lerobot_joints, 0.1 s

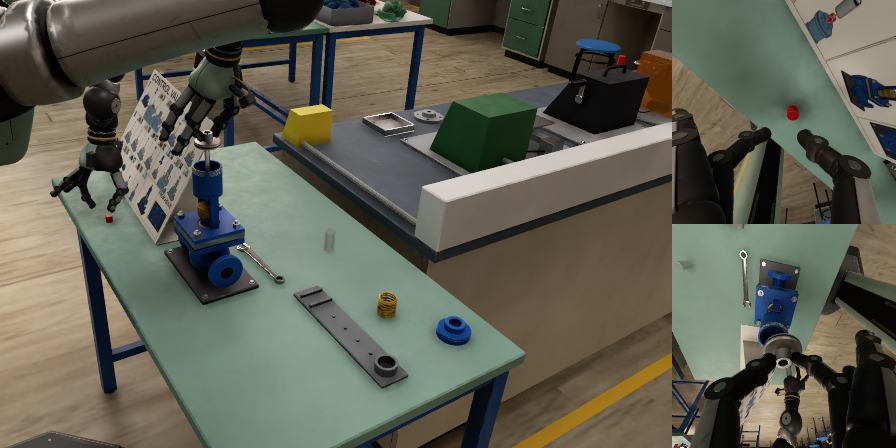R joints 110 31 -98 118 -69 22 -14, 427 -36 331, -9 25 -97, -97 -26 2, 14, tips 0 -17 144, 23 85 142, 0 15 146, -23 78 145. L joints 77 66 -115 124 -61 -14 -82, 301 292 52, -14 -9 -99, 70 -71 -4, 29, tips 0 24 145, 23 -100 131, 0 -22 146, -23 -103 129. Torso joints 788. Base. Camera -9 -1039 778, 51 70 -50, 83 -56 7
{"right_j1.pos": 110.0, "right_j2.pos": 31.2, "right_j3.pos": -97.7, "right_j4.pos": 117.8, "right_j5.pos": -69.5, "right_j6.pos": 21.8, "right_j7.pos": -13.7, "right_grip.pos": 11, "right_thumb_x.pos": 0.0, "right_thumb_y.pos": -17.2, "right_thumb_z.pos": 144.4, "right_index_x.pos": 23.0, "right_index_y.pos": 84.9, "right_index_z.pos": 142.5, "right_middle_x.pos": 0.0, "right_middle_y.pos": 14.5, "right_middle_z.pos": 146.2, "right_ring_x.pos": -23.0, "right_ring_y.pos": 77.5, "right_ring_z.pos": 145.0, "left_j1.pos": 77.3, "left_j2.pos": 65.7, "left_j3.pos": -115.3, "left_j4.pos": 123.5, "left_j5.pos": -61.5, "left_j6.pos": -14.5, "left_j7.pos": -82.2, "left_grip.pos": 23, "left_thumb_x.pos": 0.0, "left_thumb_y.pos": 24.5, "left_thumb_z.pos": 144.7, "left_index_x.pos": 23.0, "left_index_y.pos": -100.4, "left_index_z.pos": 131.2, "left_middle_x.pos": 0.0, "left_middle_y.pos": -22.4, "left_middle_z.pos": 146.5, "left_ring_x.pos": -23.0, "left_ring_y.pos": -102.8, "left_ring_z.pos": 128.8, "t1.pos": 788.0, "forward.pos": 0.0, "left.pos": 0.0, "turn_left.pos": 0.0}

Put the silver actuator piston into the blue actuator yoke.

{"right_j1.pos": 109.9, "right_j2.pos": 26.6, "right_j3.pos": -96.8, "right_j4.pos": 113.8, "right_j5.pos": -69.3, "right_j6.pos": 22.3, "right_j7.pos": -12.8, "right_grip.pos": 0, "right_thumb_x.pos": 0.0, "right_thumb_y.pos": -9.3, "right_thumb_z.pos": 141.4, "right_index_x.pos": 23.0, "right_index_y.pos": 84.8, "right_index_z.pos": 142.5, "right_middle_x.pos": 0.0, "right_middle_y.pos": 3.0, "right_middle_z.pos": 141.3, "right_ring_x.pos": -23.0, "right_ring_y.pos": 77.2, "right_ring_z.pos": 145.2, "left_j1.pos": 77.2, "left_j2.pos": 65.6, "left_j3.pos": -115.4, "left_j4.pos": 123.5, "left_j5.pos": -61.4, "left_j6.pos": -14.6, "left_j7.pos": -82.1, "left_grip.pos": 23, "left_thumb_x.pos": 0.0, "left_thumb_y.pos": 25.1, "left_thumb_z.pos": 144.4, "left_index_x.pos": 23.0, "left_index_y.pos": -103.6, "left_index_z.pos": 128.1, "left_middle_x.pos": 0.0, "left_middle_y.pos": -22.8, "left_middle_z.pos": 146.6, "left_ring_x.pos": -23.0, "left_ring_y.pos": -102.2, "left_ring_z.pos": 128.9, "t1.pos": 789.0, "forward.pos": 0.0, "left.pos": 0.1, "turn_left.pos": 0.0}
